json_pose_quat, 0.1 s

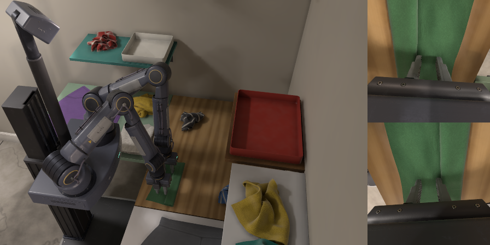R 392 -13 765, 7 0 -100, 100 -6 7, 30. L 399 118 765, 8 0 -100, -100 6 -8, 30. Base. Camera 681 -927 2154, -13 70 -70, 99 16 -2
{"right": {"position": [0.392, -0.013, 0.765], "rotation": [0.026, 0.726, 0.686, 0.025], "gripper": 0.030}, "left": {"position": [0.399, 0.118, 0.765], "rotation": [0.027, -0.686, 0.726, -0.027], "gripper": 0.030}, "base": [0.000, 0.000, 0.000]}

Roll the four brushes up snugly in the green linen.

{"right": {"position": [0.400, -0.014, 0.763], "rotation": [0.026, 0.726, 0.686, 0.022], "gripper": 0.032}, "left": {"position": [0.407, 0.117, 0.763], "rotation": [0.020, -0.686, 0.727, -0.024], "gripper": 0.031}}
